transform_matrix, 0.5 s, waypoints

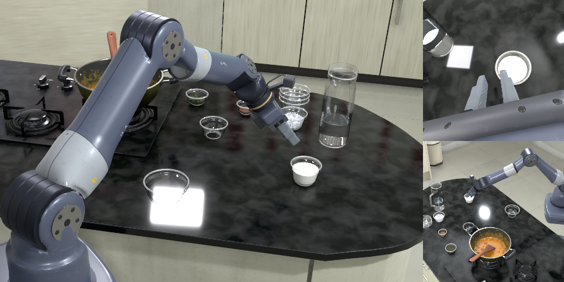R 739 104 95, 55 -32 -77, -43 -90 6, 24. Camera -256 -894 861, 52 70 -49, 81 -58 4
matrix: 0.711 -0.433 0.554 0.739 -0.296 -0.899 -0.322 0.104 0.638 0.064 -0.768 0.095; gripper: 0.024

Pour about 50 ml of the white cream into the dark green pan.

matrix: 0.708 -0.447 0.548 0.746 -0.305 -0.892 -0.333 0.092 0.637 0.069 -0.767 0.086
